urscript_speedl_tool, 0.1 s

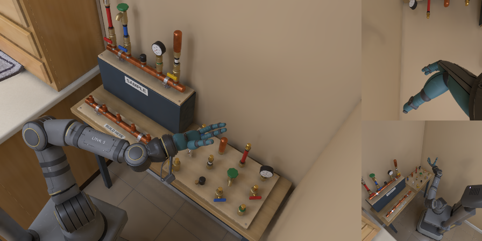R 119 655 472, 81 -56 -15, 45 45 77, 81, tips 13 -10 103, 18 89 104, 3 90 105. Base. Camera 1105, 3 78 62, 100 -4 0

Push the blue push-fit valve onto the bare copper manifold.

speedl(in_tool([0.159, 0.009, 0.069, 0.51, 1.62, 1.63]), a=5)
rq_move(0)
set_thumb([0.000, 0.000, 0.000])
set_index([0.000, 0.000, 0.000])
set_middle([0.000, 0.000, 0.000])
set_base([0.000, 0.000, 0.00])
